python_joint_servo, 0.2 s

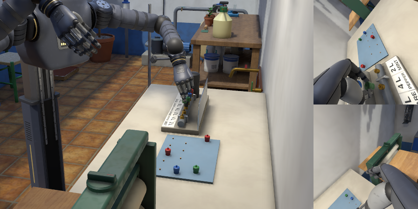R joints 69 62 -31 124 -115 91 -74, 527 -252 449, 43 61 -67, 76 -65 -11, 96, tips 15 -12 123, 21 106 124, 4 106 125, -13 107 122, -28 104 102. L joints 60 66 -74 114 62 -46 -5, 523 248 125, 21 17 -96, -61 79 0, 6, tips 15 -31 124, 16 -60 126, 7 -45 63, -10 -43 56, -22 -42 51. Torso joints 784. Base. Camera 1359 -1049 696, -56 74 -36, 80 61 1
right.servo_j([1.204, 1.080, -0.537, 2.158, -2.010, 1.590, -1.286])
right.gripper.move(0.096)
right.move_thumb(0.015, -0.012, 0.123)
right.move_index(0.021, 0.106, 0.124)
right.move_middle(0.004, 0.106, 0.125)
right.move_ring(-0.013, 0.107, 0.122)
right.move_little(-0.028, 0.104, 0.102)
left.servo_j([1.044, 1.151, -1.286, 1.986, 1.076, -0.809, -0.087])
left.gripper.move(0.006)
left.move_thumb(0.015, -0.031, 0.124)
left.move_index(0.016, -0.060, 0.126)
left.move_middle(0.007, -0.045, 0.063)
left.move_ring(-0.010, -0.043, 0.056)
left.move_little(-0.022, -0.042, 0.051)
torso.move(0.784)
base.move(0.000, 0.000, 0.000)

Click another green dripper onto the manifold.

left.servo_j([1.007, 1.150, -1.291, 1.980, 1.021, -0.763, -0.059])
left.gripper.move(0.000)
left.move_thumb(0.019, -0.062, 0.110)
left.move_index(0.022, -0.028, 0.110)
left.move_ring(-0.010, -0.044, 0.055)
left.move_little(-0.022, -0.042, 0.050)
